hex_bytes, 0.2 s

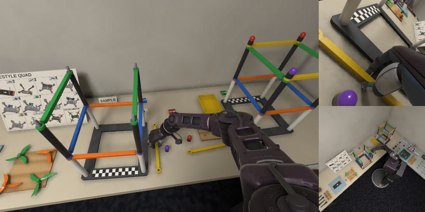R -17 706 384, 1 100 0, -99 1 -14, 11, tips 13 26 104, 18 50 105, 3 49 105, -11 49 102, -23 46 91. Base. Head -23 47. Camera 1480, 0 73 68, 100 0 0

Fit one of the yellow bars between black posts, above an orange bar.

800800800800800800FFF80084A7E67FA7D47E67F97E27F380D7F47F8800800800800800800800800
